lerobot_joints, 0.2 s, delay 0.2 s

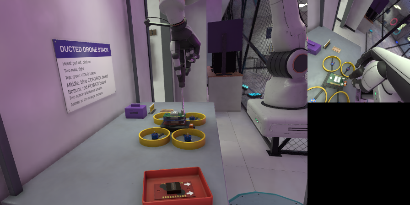R joints -25 7 102 -67 115 93, 492 71 1140, 1 1 -100, -21 -98 -1, 46, tips 21 32 176, 34 100 178, 8 100 178, -14 60 85, -31 57 77. Torso joints 562. Base. Camera 383 887 1215, 28 -93 -25, -96 -27 -8
{"j1.pos": -24.8, "j2.pos": 6.6, "j3.pos": 102.2, "j4.pos": -66.8, "j5.pos": 115.4, "j6.pos": 92.7, "grip.pos": 34, "thumb_x.pos": 20.6, "thumb_y.pos": 32.4, "thumb_z.pos": 176.1, "index_x.pos": 33.7, "index_y.pos": 99.8, "index_z.pos": 177.8, "middle_x.pos": 8.1, "middle_y.pos": 99.8, "middle_z.pos": 177.9, "ring_x.pos": -14.4, "ring_y.pos": 60.3, "ring_z.pos": 84.9, "little_x.pos": -31.0, "little_y.pos": 56.6, "little_z.pos": 76.8, "t1.pos": 562.0, "forward.pos": 0.0, "left.pos": 0.0, "turn_left.pos": 0.0}

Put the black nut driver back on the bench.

{"j1.pos": -16.5, "j2.pos": 18.3, "j3.pos": 87.3, "j4.pos": -64.9, "j5.pos": 141.2, "j6.pos": 107.6, "grip.pos": 29, "thumb_x.pos": 20.9, "thumb_y.pos": 37.3, "thumb_z.pos": 176.5, "index_x.pos": 33.8, "index_y.pos": 96.4, "index_z.pos": 178.1, "middle_x.pos": 9.1, "middle_y.pos": 96.2, "middle_z.pos": 177.9, "ring_x.pos": -13.9, "ring_y.pos": 57.0, "ring_z.pos": 93.7, "little_x.pos": -29.8, "little_y.pos": 55.5, "little_z.pos": 84.4, "t1.pos": 561.9, "forward.pos": 0.1, "left.pos": -0.2, "turn_left.pos": 0.0}
